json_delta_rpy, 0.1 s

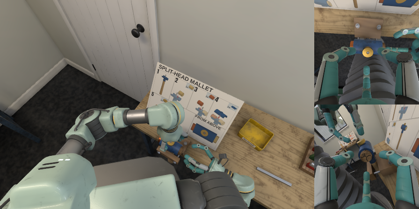R 241 -245 115, 67 74 -2, 36 -36 -86, 69, tips 0 -43 147, 37 21 146, -37 21 146. L 304 -170 183, 0 0 -100, -16 -99 0, 60, tips 0 38 147, 33 -19 147, -33 -19 147. Base. Camera 41 -122 964, 49 -2 -87, -16 -99 -6

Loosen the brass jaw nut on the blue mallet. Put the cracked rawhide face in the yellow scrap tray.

{"right": {"position": {"x": 1.8, "y": 3.2, "z": -1.4}}, "left": {"position": {"x": 0.6, "y": -0.3, "z": -3.1}}}
